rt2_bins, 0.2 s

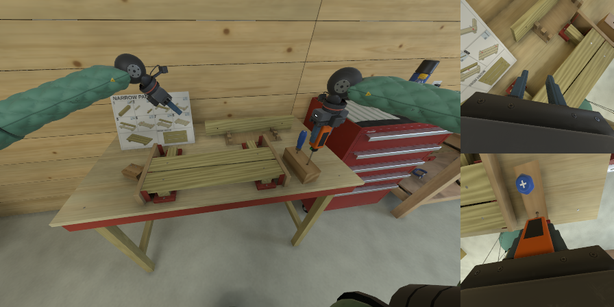R 596 -442 211, 2 0 -100, 7 -100 0, 42. L 814 118 274, 27 -49 -83, -87 -50 1, 37. Base. Head -9 39. Camera 146 -16 555, 76 -12 -64, -16 -99 0

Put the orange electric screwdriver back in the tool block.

0 128 128 109 128 128 128 181 128 128 128 128 128 128 170 128 128 128 128 128
